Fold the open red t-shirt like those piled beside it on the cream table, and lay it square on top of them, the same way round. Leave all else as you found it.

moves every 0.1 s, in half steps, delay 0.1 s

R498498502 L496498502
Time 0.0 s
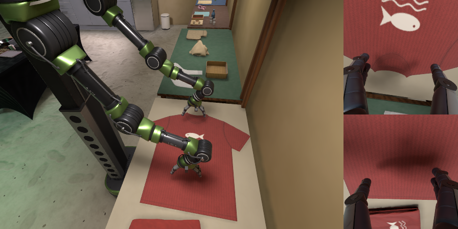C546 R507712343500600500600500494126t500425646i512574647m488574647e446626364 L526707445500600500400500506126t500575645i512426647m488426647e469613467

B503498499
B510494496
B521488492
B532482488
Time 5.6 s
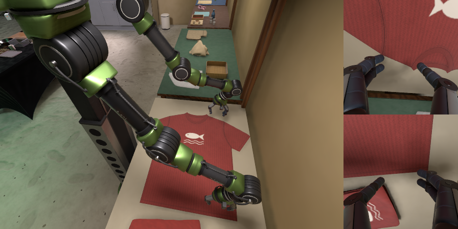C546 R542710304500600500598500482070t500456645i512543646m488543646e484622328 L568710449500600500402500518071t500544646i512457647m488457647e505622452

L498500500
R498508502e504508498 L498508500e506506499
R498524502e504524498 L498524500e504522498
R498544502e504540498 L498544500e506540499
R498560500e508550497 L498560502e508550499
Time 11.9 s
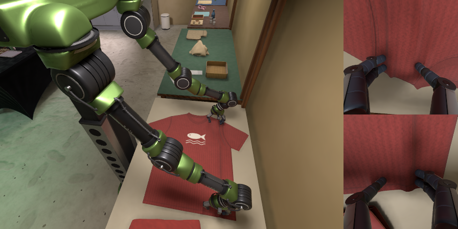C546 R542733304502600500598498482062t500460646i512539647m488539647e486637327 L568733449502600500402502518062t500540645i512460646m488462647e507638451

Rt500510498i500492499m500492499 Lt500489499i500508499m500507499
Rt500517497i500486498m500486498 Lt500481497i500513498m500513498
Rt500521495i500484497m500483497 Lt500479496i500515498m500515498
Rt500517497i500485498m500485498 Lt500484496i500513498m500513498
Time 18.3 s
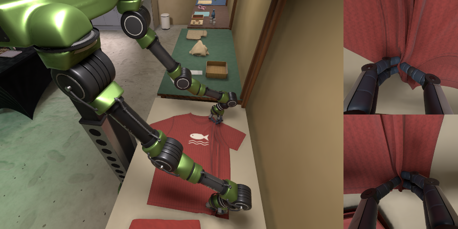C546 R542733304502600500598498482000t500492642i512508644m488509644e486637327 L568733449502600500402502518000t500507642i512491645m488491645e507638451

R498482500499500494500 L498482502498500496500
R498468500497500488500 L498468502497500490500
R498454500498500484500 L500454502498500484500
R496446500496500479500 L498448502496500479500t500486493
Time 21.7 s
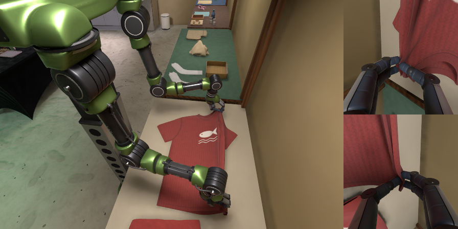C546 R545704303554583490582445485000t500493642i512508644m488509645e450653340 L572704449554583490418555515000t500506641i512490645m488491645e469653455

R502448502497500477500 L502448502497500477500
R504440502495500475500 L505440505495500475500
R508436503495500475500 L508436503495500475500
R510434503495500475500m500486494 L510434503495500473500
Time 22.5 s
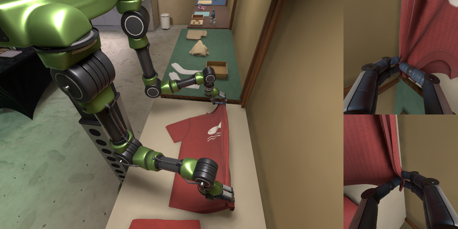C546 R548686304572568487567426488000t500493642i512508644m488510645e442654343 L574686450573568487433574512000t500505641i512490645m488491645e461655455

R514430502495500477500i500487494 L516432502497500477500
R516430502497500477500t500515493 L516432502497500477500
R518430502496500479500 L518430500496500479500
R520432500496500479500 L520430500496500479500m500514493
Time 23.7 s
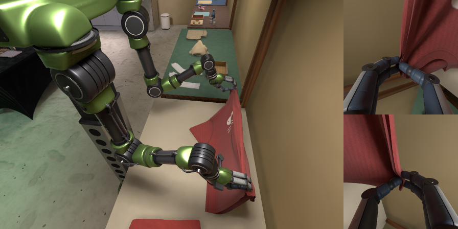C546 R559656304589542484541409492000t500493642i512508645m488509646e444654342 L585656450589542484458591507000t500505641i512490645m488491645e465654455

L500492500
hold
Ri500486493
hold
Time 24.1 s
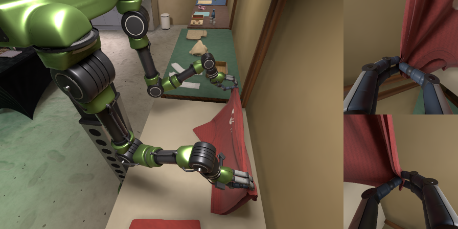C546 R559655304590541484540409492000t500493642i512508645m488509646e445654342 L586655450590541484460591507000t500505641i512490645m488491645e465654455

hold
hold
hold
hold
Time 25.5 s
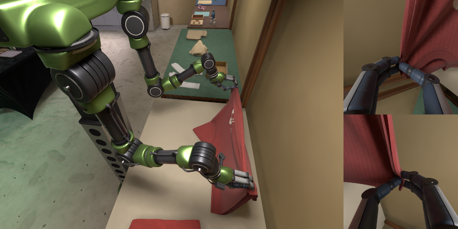C546 R560654304590540484540409493000t500493642i512508645m488509646e445654342 L586654450590541484460591507000t500505641i512490645m488491645e465654455

R512466499499500492500 L512466501499500492500
R516456500497500490500 L516456500497500488500
R520448500497500488500 L520448500498500486500
R522440501496500483500 L524440501496500483500
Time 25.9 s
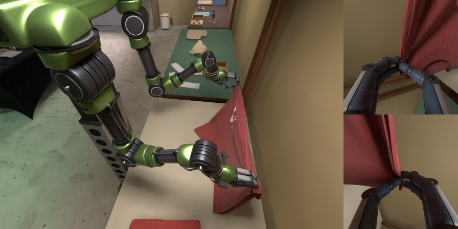C546 R562649304592537483536407493000t500493642i512508645m488509646e446654341 L588649450592536483464593507000t500505641i512490645m488491645e467654456

R526434501496500483500 L526434503496500483500
R526430501496500483500 L526430503496500483500
R526428501496500483500 L526428501498500484500
R526426499498500484500 L528426501498500484500
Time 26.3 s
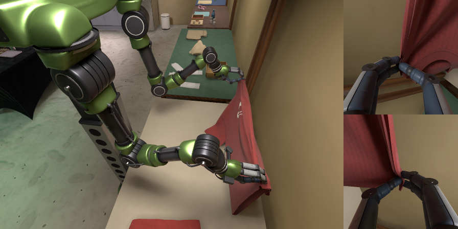C546 R566640304594528483528404495000t500493642i512508645m488509646e450653340 L592639451594528483472596505000t500505641i512490645m488491645e471653456

R526426499498500484500 L528426499498500484500
R528426499498500484500 L528426501496500483500
R528426501496500483500 L526426501496500483500
R526426501496500483500 L526424501496500485500
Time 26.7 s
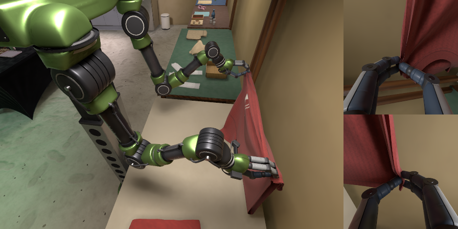C546 R571628304596520483520402496000t500493642i512508645m488509646e455652338 L597628450596520482481598504000t500505641i512491645m488491645e477652456

R526424501498500486500 L526424501498500486500
R526424501498500486500 L526424501498500486500
R526424501498500486500 L526424501498500486500
R524426501497500488500 L524428501497500488500
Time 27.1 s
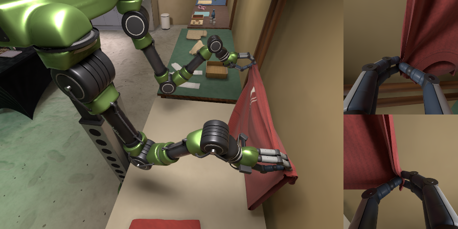C546 R575617304598512482512401498000t500493642i512508645m488509646e462650336 L602617451598512482488599502000t500505641i512491645m488491645e484650457

R522430501497500488500 L522430501497500488500
R518438500497500490500 L518438500499500490500
R516446500499500492500 L514446502499500492500
R510458499499500494500 L512456501499500494500
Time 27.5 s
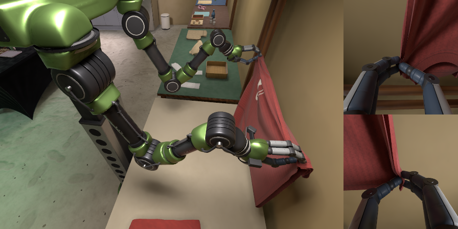C546 R579606304598506482506400499000t500493642i512508645m488509646e468648334 L606606451598506482494600501000t500505641i512491645m488491645e491647457

R508466501 L508468501
L504478500498500496500
hold
R498494500500500498500
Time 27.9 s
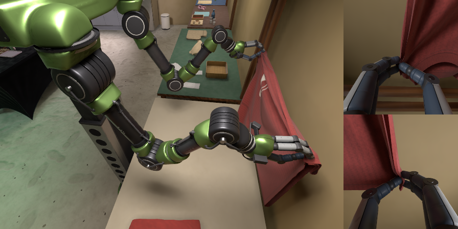C546 R581601304598504482504400499000t500493642i512508645m488509646e472646333 L607601451598504482496600500000t500505641i512491645m488491645e495645457

hold
hold
hold
hold
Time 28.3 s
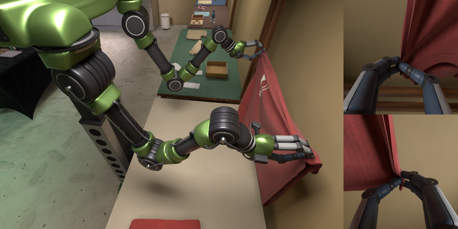C546 R581601304598504482504400499000t500493642i512508645m488509646e472646333 L607601451598503482497600500000t500505641i512491645m488491645e495645457

hold
hold
hold
hold
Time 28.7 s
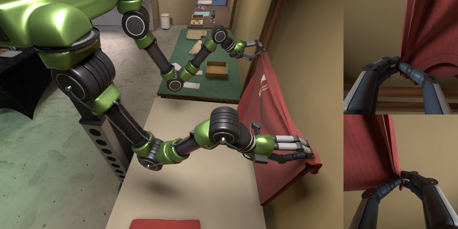C546 R581601304598504482504400499000t500493642i512508645m488509646e472646333 L607601451598503482497600500000t500505641i512491645m488491645e495645457

hold
hold
hold
hold
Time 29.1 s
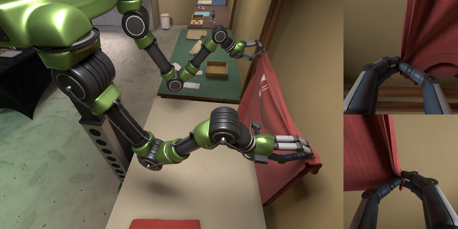C546 R581601304598504482504400499000t500493642i512508645m488509646e472646333 L607601451598503482497600500000t500505641i512491645m488491645e495645457

hold
hold
hold
hold
hold
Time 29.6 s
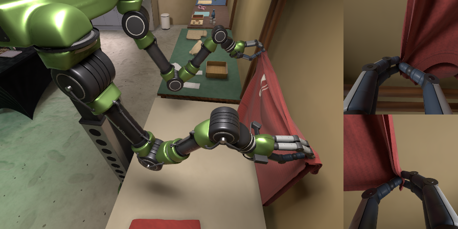C546 R581601304598504482504400499000t500493642i512508645m488509646e472646333 L607601451598503482497600500000t500505641i512491645m488491645e495645457

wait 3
R498498500 L498498502
R500498500 L500498500 B499500500
R502498498 L502498500 B498500500
R504498498 L504498498 B497500500
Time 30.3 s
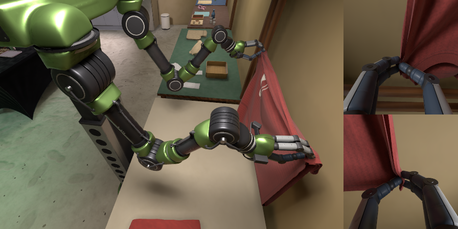C546 R581601304598504482504400499000t500493642i512508645m488509646e472646333 L607601451598503482497600500000t500505641i512491645m488491645e495645458

R504498498 L506498499 B496500500
R508498497 L508498497 B495501500
R510498497 L510498497 B494501500
R515498496 L514498498 B493501500
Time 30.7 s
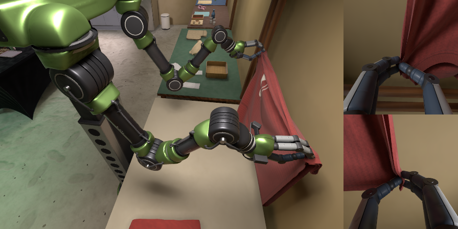C546 R581601304598504482504400499000t500493642i512508645m488509646e471646333 L607601451598503482497600500000t500505641i512491645m488491645e494645458

R517498496 L516498498 B492500500
R519498494 L519498494 B491500500
R519498494 L519498492 B490500500
R521498492 L521496492 B489501500
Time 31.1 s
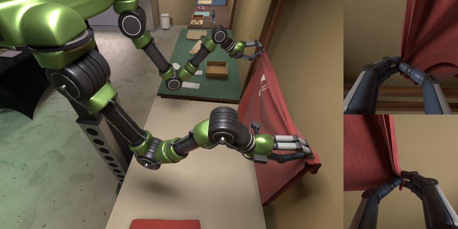C546 R581601305598504482504400499000t500493642i512508645m488509646e470645333 L607601451598503482497600500000t500505641i512491645m488491645e493644458

R523498493 L525496495 B489501500
R527498493 L527498495 B488501500
R529498493 L529498493 B488501500
R531498492 L531500492 B487501500
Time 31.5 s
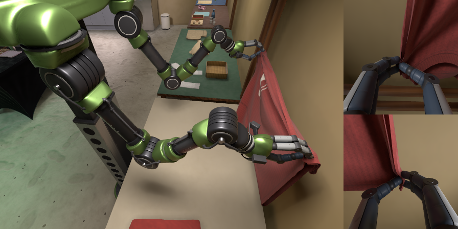C546 R580601305598504482503400499000t500494642i512508645m488509646e468643334 L606601451598503482497600500000t500505641i512491645m488491645e491642459

R531498492 L531496492 B486501500
R533498490 L533498490 B485501500
R533498490 L533498490 B485501500
R535498490 L535496490 B484501500
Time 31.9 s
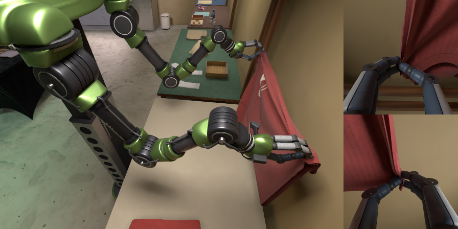C546 R580601305598504482504400499000t500494642i512508645m488509646e466641334 L606601451598503482497600500000t500505641i512491645m488491645e489641460

R540496489 L539498491 B483501500
R540498489 L539498491 B483501500
R540496489 L539496491 B483501500
R542498489 L542498489 B483501500
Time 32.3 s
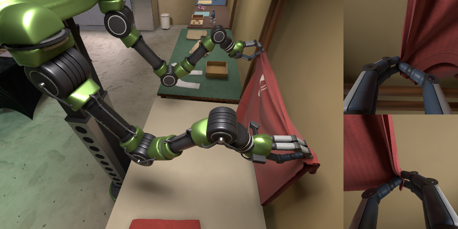C546 R580601305598504482504400499000t500494642i512508645m488509646e464639335 L606601451598503482497600500000t500505641i512491645m488491645e486638461

R542498489 L544498489 B483502500
R542498489 L544498489 B482502501
R544498489 L544498489 B482501501
R544498489 L542498489 B482501500
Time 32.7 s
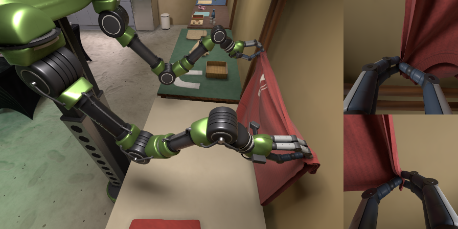C546 R580601305598504482504400499000t500494642i512508645m488509646e461635336 L606601451598503482497600500000t500505641i512491645m488491645e483635462

R542498487 L542496487 B482501500
R544498485 L544498487 B481501500
R544498489 L544498489 B481501500
R542496489 L542496489 B482502500
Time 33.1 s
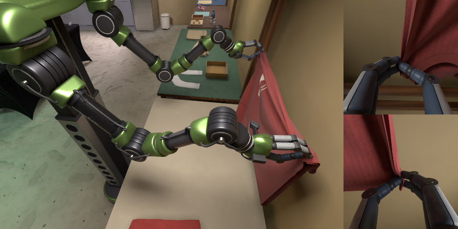C546 R580601305598504482504400499000t500494642i512508645m488509646e458632336 L606601451598503482497600500000t500505641i512491645m488491645e480631463

R542498489 L541496491 B482502500
R544496489 L543498491 B482501500
R544498489m500484493 L543500491 B482501500
R542496489 L542498489 B483501500
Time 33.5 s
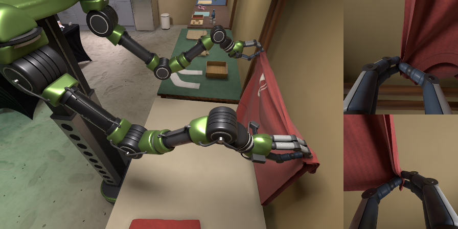C546 R580601305598504482504400499000t500494642i512508645m488509646e455627337 L606601452598503482497600500000t500505641i512491645m488491645e477627464

R540498489 L540496487 B483501500
R539496491 L540496489 B484501500
R537498490 L540496489 B484501500
R537496490 L537498490 B484501500
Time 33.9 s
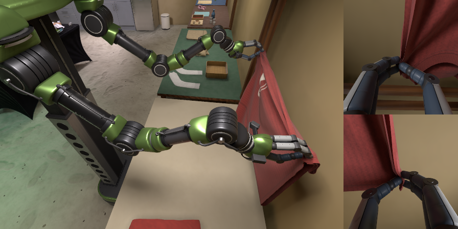C546 R580601305598504482504400499000t500493642i512508645m488509646e452623337 L606601451598503482497600500000t500505641i512491645m488491645e475622464

R535498490 L537498492 B484501500
R533496490 L533498492 B486501500
R531498492 L531496492 B486501500
R533498492 L531498492 B487501500
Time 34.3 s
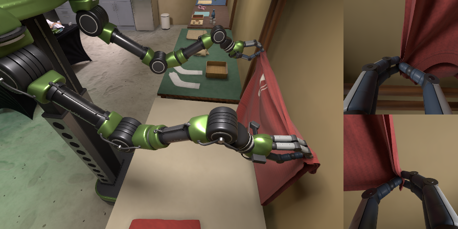C546 R580601305598504482503400499000t500493642i512508645m488509646e450618338 L606601451598503482497600500000t500505641i512491645m488491645e473617465

R531500492 L531498492 B487501500
R527496493 L527496493 B488501500
R525498493 L525498495 B489501500
R523496495 L523496495 B490501500
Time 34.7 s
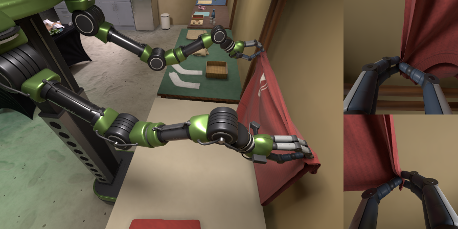C546 R580601305598504482504400499000t500493642i512508645m488509646e448613338 L607601451598503482497600500000t500505641i512491645m488491645e471612466

R521496494 L521498494 B491501500
R521498494 L521498494 B491501500
R517498494 L517498496 B492500500
R515498496 L515496496 B493500500
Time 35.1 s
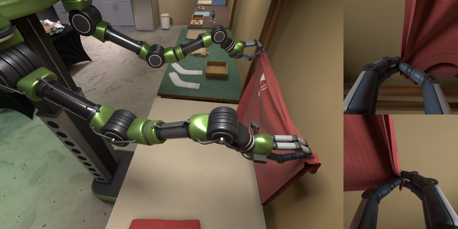C546 R581601305598504482503400499000t500493642i512508645m488509646e447609339 L607601451598503482497600500000t500505641i512491645m488491645e469608466

R511496495 L511496495 B494500500
R508498497 L511496495 B495501500
R508496499 L508498499 B496500500
R506498499 L506498501 B497500500
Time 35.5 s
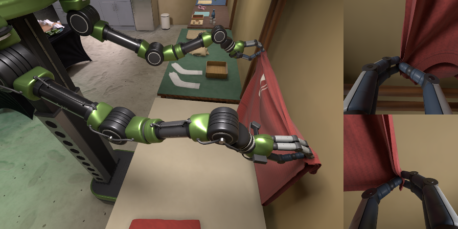C546 R581601305598504482504400499000t500493642i512508645m488509646e446606339 L607601451598503482497600500000t500505641i512491645m488491645e469605466

L502498500
R500498498
L498498500
hold
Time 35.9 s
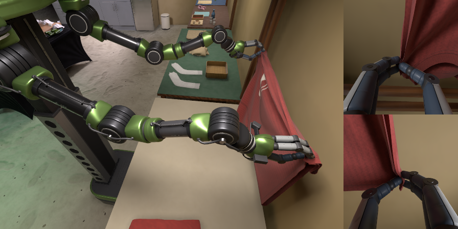C546 R581601305598504482503400499000t500493642i512508645m488509646e446604339 L607601451598503482497600500000t500505641i512491645m488491645e469604466

hold
hold
hold
hold
hold
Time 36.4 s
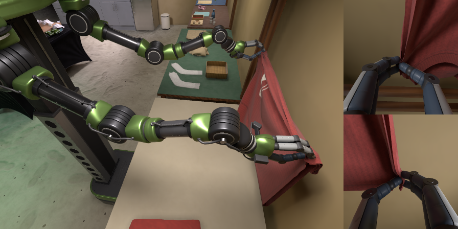C546 R581601304598504482504400499000t500493642i512508645m488509646e446604339 L607601451598503482497600500000t500505641i512491645m488491645e469604466

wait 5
R494504501 L494504499
R494514501500500502500 L494514497502500502500
R494526501 L494526497
R494536501500500504500 L494536499502500504500
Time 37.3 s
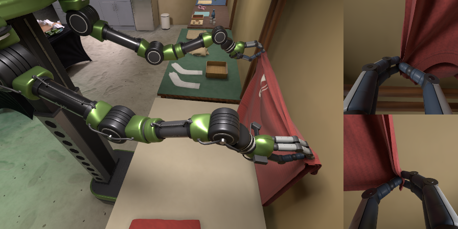C546 R581602305598504482504400499000t500493642i512508645m488509646e446605339 L607603451598504482496600501000t500505641i512491645m488491645e469604466

R494548501501500506500 L494546501501500506500
R492554501501500508500 L494554503501500508500
R492556503501500508500 L492556503501500510500
R488554503501500510500 L487556505503500510500
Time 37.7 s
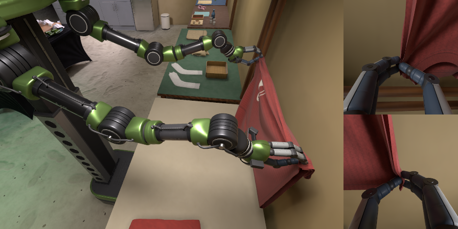C546 R581610305598507483507400499000t500493642i512508645m488509646e445606339 L607610451598507482493600501000t500505641i512491645m488491645e468605466

R477552505503500510500 L477552505503500510500
R467548508503500510500 L467548508503498510500
R454542511503500510500 L454542511503498510500
R446538512503500510500 L446538512501500510500
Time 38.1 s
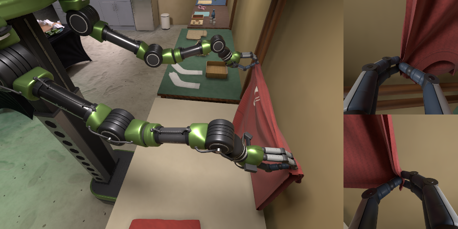C546 R578619305598513483513401498000t500493642i512508645m488509646e444609339 L604619451598513483487599502000t500505641i512491645m488491645e466608466

R442530513501500510500 L442532513501500510500
R440526513501500510500 L440526513501500508500
R438522513501500508500 L438522515501500508500
R436520512501500508500 L436520514501500506500
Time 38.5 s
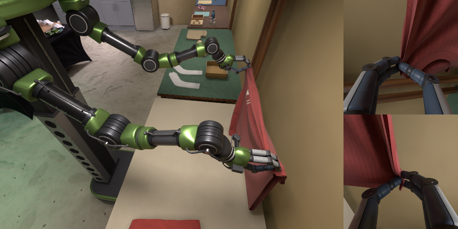C546 R570624307597519483518402497000t500493642i512508645m488509646e439617341 L596624453597518483482598503000t500505641i512491645m488491645e461616467

R434518514501500506500 L436518516501500506500
R434518514501500506500 L434516514501500506500
R434518514501500506500 L436518514501500506500
R436520514501500506500 L436520514501500506500
